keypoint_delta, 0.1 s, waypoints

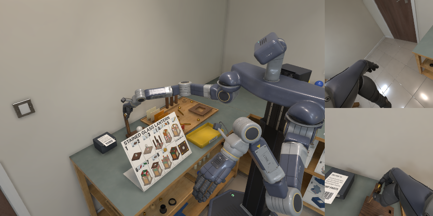R -292 779 1259, -24 96 -13, -57 -3 82, 7, tips 16 30 124, 15 62 125, 7 43 68, -10 41 60, -21 41 54. L 136 600 496, 0 100 0, 89 0 46, 96, tips 15 12 123, 21 -106 124, 4 -106 125, -13 -107 122, -28 -104 102. Base. Camera 963, -2 49 87, 100 4 0

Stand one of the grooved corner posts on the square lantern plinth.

R500501501496501505504501493t500504499i500496499m500500500r500499501l500499500 L501500500499500500499500500 B500500500
